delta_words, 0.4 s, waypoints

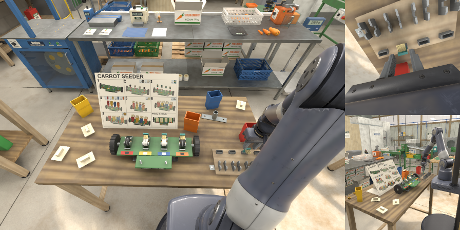R 355 633 350, -1 100 3, -100 -1 2, 35. Base. Camera 716, 0 76 65, 100 0 0

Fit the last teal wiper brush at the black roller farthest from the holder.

R left 1 down 21 away 1 tipaway 0 B500500500
